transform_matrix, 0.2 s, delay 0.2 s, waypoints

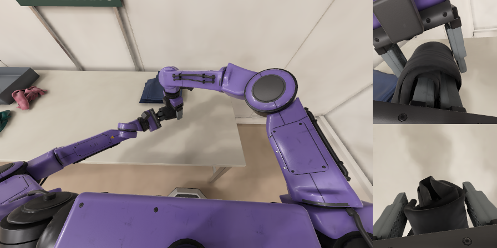R 528 85 968, 0 0 -100, -78 -63 0, 79. L 503 108 983, 62 -77 -17, -73 -47 -49, 10. Base. Head 3 57. Camera 120 4 1486, 54 3 -84, 5 -100 0
right matrix: 0.627 -0.779 -0.001 0.528 -0.779 -0.627 0.003 0.085 -0.003 -0.001 -1.000 0.968; gripper: 0.079
left matrix: -0.297 -0.729 0.616 0.503 -0.432 -0.473 -0.768 0.108 0.852 -0.494 -0.174 0.983; gripper: 0.010
base: 0.000 0.000 0.000
head: 0.051 0.999

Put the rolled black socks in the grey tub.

right matrix: 0.624 -0.781 0.001 0.526 -0.781 -0.624 -0.007 0.084 0.007 0.003 -1.000 0.968; gripper: 0.073
left matrix: -0.300 -0.728 0.616 0.503 -0.433 -0.472 -0.768 0.107 0.850 -0.497 -0.174 0.983; gripper: 0.006
